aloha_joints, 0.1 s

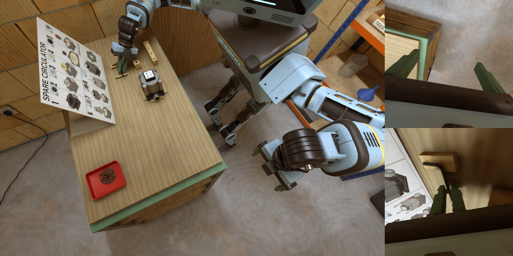R joints 88 63 -62 110 -111 62 132, 572 -289 45, 51 28 -81, -85 3 -52, 12. L joints 60 113 -12 121 119 -99 24, 307 463 231, 0 0 -100, 0 100 0, 110. Torso joints 405. Base. Camera 589 470 838, -21 -36 -91, -89 46 3
[1.042, 1.978, -0.206, 2.104, 2.073, -1.723, 0.413, 1.00, 1.541, 1.099, -1.078, 1.925, -1.929, 1.087, 2.307, 0.11, 0.405, 0.000, 0.000, 0.000]

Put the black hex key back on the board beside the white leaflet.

[1.043, 1.978, -0.207, 2.104, 2.073, -1.723, 0.413, 1.00, 1.565, 1.143, -1.048, 1.974, -1.882, 1.127, 2.310, 0.48, 0.405, 0.000, 0.000, 0.000]
